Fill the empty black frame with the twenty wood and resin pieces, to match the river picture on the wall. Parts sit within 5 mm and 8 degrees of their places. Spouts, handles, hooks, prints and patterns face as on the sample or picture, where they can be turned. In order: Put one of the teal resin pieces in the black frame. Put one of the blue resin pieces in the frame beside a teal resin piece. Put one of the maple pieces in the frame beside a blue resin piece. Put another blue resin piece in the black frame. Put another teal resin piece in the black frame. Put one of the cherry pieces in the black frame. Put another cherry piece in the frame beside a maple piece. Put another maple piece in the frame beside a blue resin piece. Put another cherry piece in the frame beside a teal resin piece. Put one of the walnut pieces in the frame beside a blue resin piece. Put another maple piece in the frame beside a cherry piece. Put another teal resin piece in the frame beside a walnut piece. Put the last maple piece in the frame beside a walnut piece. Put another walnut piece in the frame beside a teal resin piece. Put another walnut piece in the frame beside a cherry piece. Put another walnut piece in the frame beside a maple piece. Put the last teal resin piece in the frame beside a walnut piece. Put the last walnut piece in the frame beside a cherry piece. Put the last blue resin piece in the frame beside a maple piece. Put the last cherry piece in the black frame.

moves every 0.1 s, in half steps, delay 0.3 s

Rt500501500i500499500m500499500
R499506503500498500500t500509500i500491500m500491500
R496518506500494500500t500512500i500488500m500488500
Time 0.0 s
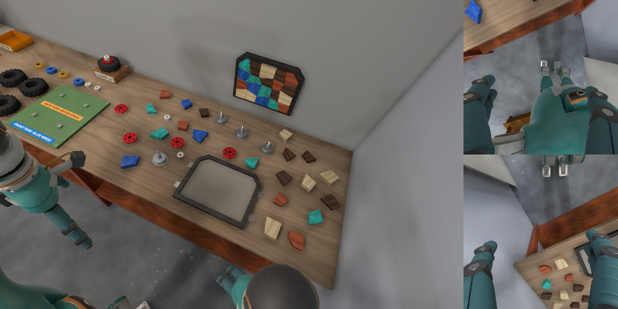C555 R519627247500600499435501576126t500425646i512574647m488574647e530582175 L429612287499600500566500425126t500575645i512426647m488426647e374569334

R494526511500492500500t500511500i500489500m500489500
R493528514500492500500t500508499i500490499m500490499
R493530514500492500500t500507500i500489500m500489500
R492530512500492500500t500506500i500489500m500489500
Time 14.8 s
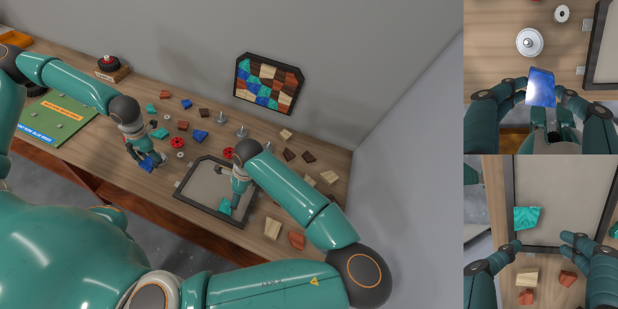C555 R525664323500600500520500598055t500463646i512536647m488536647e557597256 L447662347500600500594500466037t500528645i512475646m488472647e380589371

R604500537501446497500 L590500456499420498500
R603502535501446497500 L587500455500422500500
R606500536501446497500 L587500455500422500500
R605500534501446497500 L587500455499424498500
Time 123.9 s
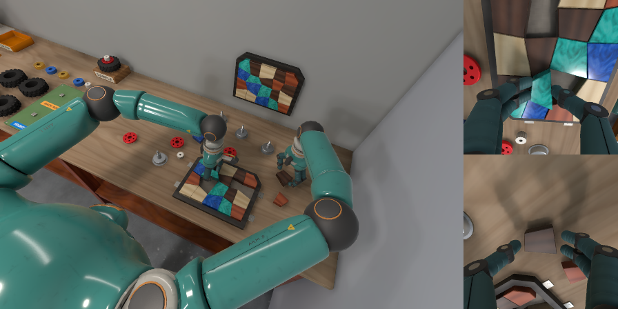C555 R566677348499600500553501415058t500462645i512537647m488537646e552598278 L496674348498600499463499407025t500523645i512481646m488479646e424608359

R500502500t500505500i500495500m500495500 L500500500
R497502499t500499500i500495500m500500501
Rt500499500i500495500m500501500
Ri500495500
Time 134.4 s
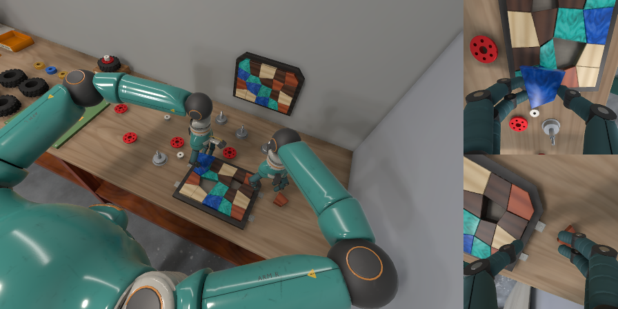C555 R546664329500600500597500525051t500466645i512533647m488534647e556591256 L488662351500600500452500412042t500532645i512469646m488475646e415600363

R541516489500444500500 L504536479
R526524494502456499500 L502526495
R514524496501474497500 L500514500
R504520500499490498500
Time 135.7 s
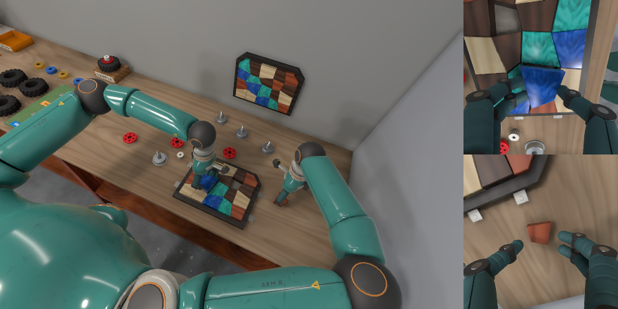C555 R559671325500600500566500575051t500466645i512533647m488534647e557594253 L490671340503600499450500413042t500532645i512469646m488475646e418604362

R500526500t500503500i500497500m500497500
R500520500t500503500i500497500m500497500
R500512500t500505500i500495500m500495500
Rt500505500i500495500m500495500
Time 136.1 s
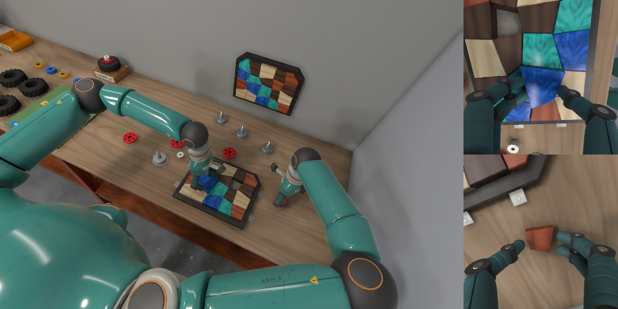C555 R559678325500600500566500575046t500468645i512531647m488531647e558596254 L490674340509600497450502414042t500532645i512469646m488475646e415606365

Rt500505500i500495500m500495500
R502500499t500499500i500499500m500495500
Rm500495500
Rm500495500
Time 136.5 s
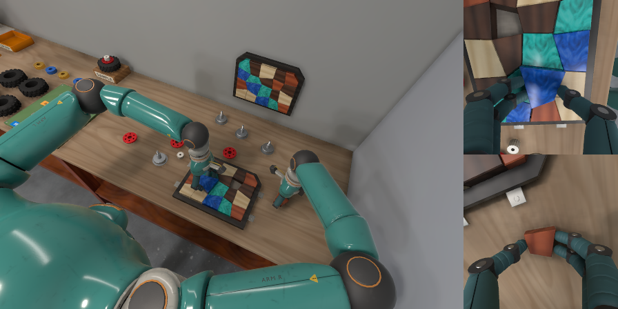C555 R559679325500600500566500575037t500473645i512527647m488526647e558597254 L490674340509600497450502414042t500532645i512469646m488475646e415606365

Rt500504499i500497499m500499499
Rt500509498i500495499m500498499
Rt500508499m500499499 Lt500492499i500507499m500507499
Rt500507499i500495499m500497499 Lt500497500i500502500m500502500
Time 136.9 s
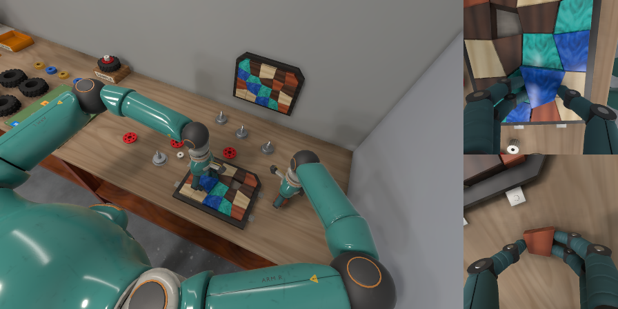C555 R559679325500600500566500575037t500471645i512527647m488522647e558597254 L490674340509600497450502414042t500532645i512469646m488475646e415606365

Rt500507499i500494499m500495499 Lt500501500i500499500m500499500
Rt500507498i500493498 Lt500502500i500498500m500498500
Rt500508498i500492498m500494498 Lt500503500i500497500m500497500
Lt500504500i500496500m500496500
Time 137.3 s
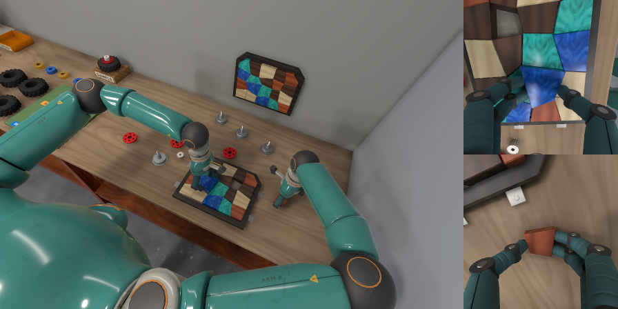C555 R559679325500600500566500575035t500473645i512527647m488523647e558597254 L490674340509600497450502414044t500533646i512468647m488475647e415606364

Rm500494498 Lt500502500i500497500m500491500
Rt500509498
Ri500492498
Rt500509497
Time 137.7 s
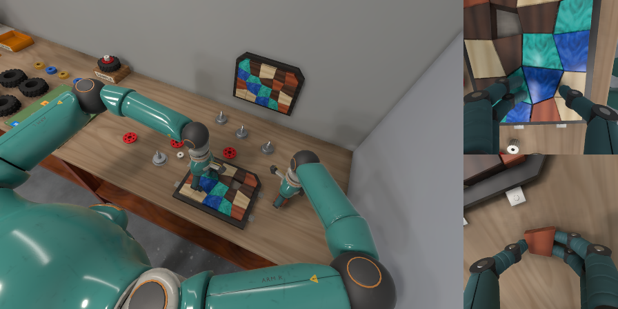C555 R559679325500600500566500575034t500473645i512526646m488523646e558597254 L490674340509600497450502414052t500536646i512465647m488470647e415606364

Rm500493498
Rt500510497i500491498
hold
hold
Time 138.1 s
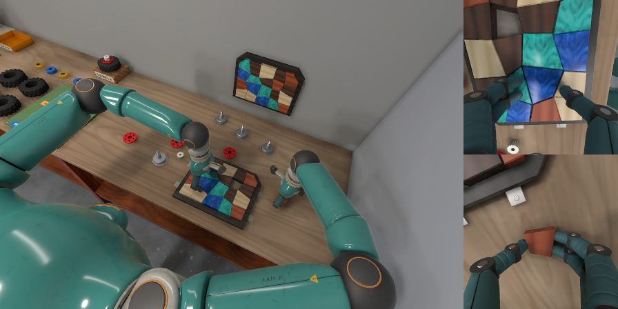C555 R559679325500600500566500575034t500474645i512526646m488523646e558597254 L490674340509600497450502414054t500536646i512465647m488465647e415606364

R500486500 L500488500
R499470498t500511497e496486500 L497472497
R490448502500496500500i500490498m500492498 L479458485502500504500e489466500
R474432506498490501500 L459456469500500506500e483456501
R446434516500484500500 L439468454503500507500e474466506
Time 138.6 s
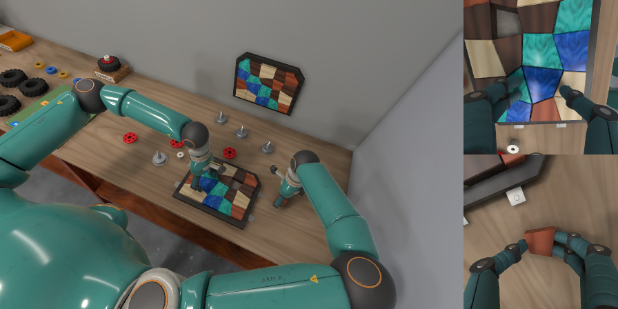C555 R559677325500600500566500575034t500474645i512526646m488523646e557595254 L490672340509600497450502414055t500536646i512464647m488465647e415605365

R418450526500482500500 L425488445501500508500e473478509
R400472531498482501500 L429498450501500508500
R395488535498480501500 L441500458501500508500
R397502533500480500500 L458502468
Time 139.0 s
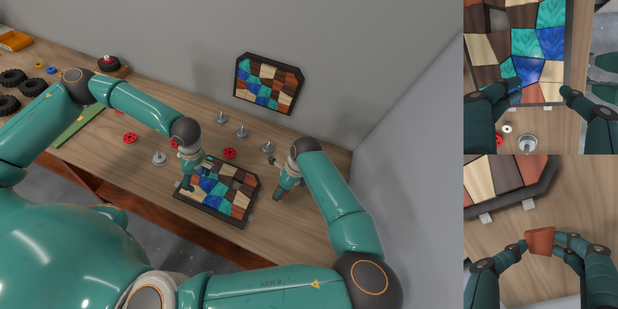C555 R551664327500600500559500581034t500474645i512526647m488523646e556591256 L480664332505600499450501414055t500536646i512464647m488465647e410597366

R404512529500482500500e482490560 L474500480502500504500
R425528523500486500500 L488500492501500502500
R449538517501488502500 L497500497
R473540509
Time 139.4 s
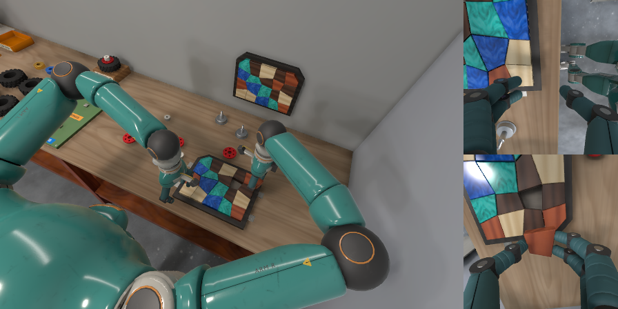C555 R528662335500600499547500588034t500474645i512526647m488523646e553589268 L469664324501600500450500414055t500536646i512464647m488465647e408595366

R491530504501496502500
R500516500
hold
hold
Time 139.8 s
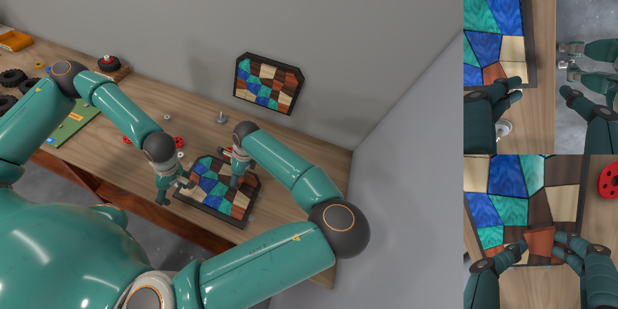C555 R519670338500600499541501591034t500474645i512526647m488523646e551591275 L468664324500600500450500414055t500536646i512464647m488465647e408595366

hold
R500506500
R501512502
R501512502
